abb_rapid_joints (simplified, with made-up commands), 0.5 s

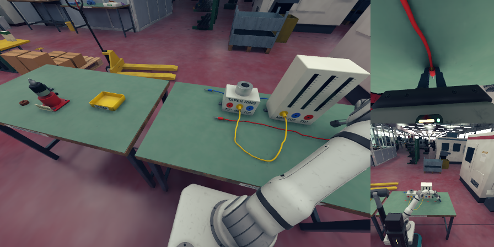R joints 43 42 75 -34 44 68, 533 -558 796, 0 -54 -84, 100 0 0, 15. Torso joints 280. Base. Camera -1 170 1308, 63 17 -76, 26 -97 0
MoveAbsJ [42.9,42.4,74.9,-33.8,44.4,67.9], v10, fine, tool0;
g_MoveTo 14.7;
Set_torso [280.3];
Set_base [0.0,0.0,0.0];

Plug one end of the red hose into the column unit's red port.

MoveAbsJ [42.9,40.3,74.5,-32.0,45.8,64.4], v30, fine, tool0;
g_MoveTo 0.4;
